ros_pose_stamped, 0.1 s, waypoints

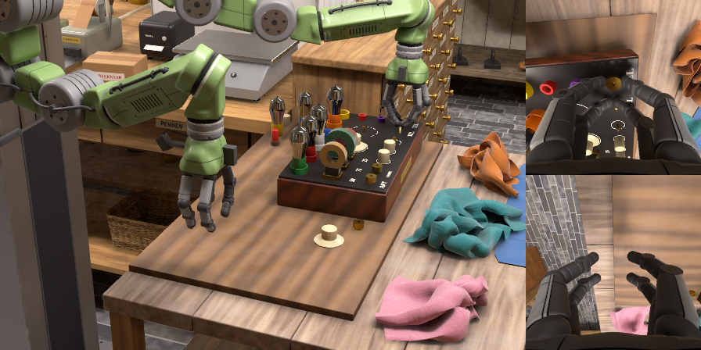R 472 -269 151, 0 0 -100, 0 100 0, 40, tips 18 -28 146, 18 28 146, -18 28 146, -18 -28 146. L 653 406 105, 0 -6 -100, 100 -9 0, 18, tips 20 17 146, 18 -17 146, -18 -7 147, -18 7 147. Base. Camera 1027 -1399 821, -34 84 -43, 93 37 0
right_pose: {position: {x: 0.4719, y: -0.2688, z: 0.1513}, orientation: {x: 0.000, y: -1.000, z: 0.001, w: 0.001}}
right_gripper: {position: 0.0398}
right_thumb: {thumb_x: 0.0184, thumb_y: -0.0279, thumb_z: 0.1462}
right_index: {index_x: 0.0184, index_y: 0.0279, index_z: 0.1465}
right_middle: {middle_x: -0.0184, middle_y: 0.0282, middle_z: 0.1463}
right_ring: {ring_x: -0.0184, ring_y: -0.0282, ring_z: 0.1464}
left_pose: {position: {x: 0.6534, y: 0.4064, z: 0.1046}, orientation: {x: 0.736, y: 0.676, z: -0.023, w: 0.023}}
left_gripper: {position: 0.0183}
left_thumb: {thumb_x: 0.0201, thumb_y: 0.0169, thumb_z: 0.1463}
left_index: {index_x: 0.0184, index_y: -0.0174, index_z: 0.1461}
left_middle: {middle_x: -0.0184, middle_y: -0.0073, middle_z: 0.1473}
left_ring: {ring_x: -0.0184, ring_y: 0.0069, ring_z: 0.1473}
base: {forward: 0.0000, left: 0.0000, turn_left: 0.000}

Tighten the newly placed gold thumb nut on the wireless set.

right_pose: {position: {x: 0.4722, y: -0.2689, z: 0.1511}, orientation: {x: 0.000, y: -1.000, z: 0.000, w: 0.000}}
right_gripper: {position: 0.0401}
right_thumb: {thumb_x: 0.0184, thumb_y: -0.0281, thumb_z: 0.1463}
right_index: {index_x: 0.0184, index_y: 0.0282, index_z: 0.1465}
right_middle: {middle_x: -0.0184, middle_y: 0.0285, middle_z: 0.1465}
right_ring: {ring_x: -0.0184, ring_y: -0.0285, ring_z: 0.1465}
left_pose: {position: {x: 0.6523, y: 0.4047, z: 0.1045}, orientation: {x: 0.734, y: 0.678, z: -0.024, w: 0.023}}
left_gripper: {position: 0.0206}
left_thumb: {thumb_x: 0.0201, thumb_y: 0.0181, thumb_z: 0.1453}
left_index: {index_x: 0.0184, index_y: -0.0184, index_z: 0.1451}
left_middle: {middle_x: -0.0184, middle_y: -0.0093, middle_z: 0.1462}
left_ring: {ring_x: -0.0184, ring_y: 0.0089, ring_z: 0.1462}
base: {forward: 0.0001, left: -0.0004, turn_left: 0.000}
